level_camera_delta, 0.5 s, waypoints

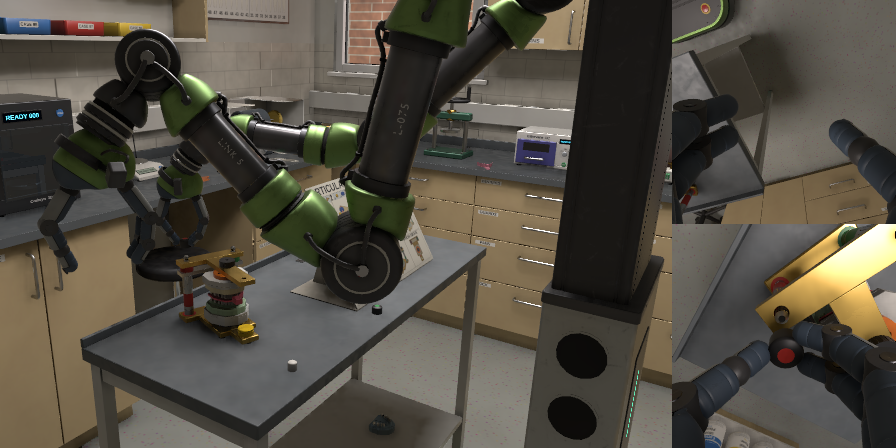R -305 397 1186, 2 100 1, 99 -3 13, 15, tips 0 -17 145, 12 14 147, -12 16 146. L -280 257 696, 0 100 0, -84 0 -54, 60, tips 0 39 145, 12 -38 146, -12 -38 147. Base. Camera 590, 1 29 96, 100 -2 0

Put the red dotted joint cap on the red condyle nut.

R497502501500500501486t500508498i500493497m500496499 L501500500500501500501t500500500i500500500m500500500 B500500500
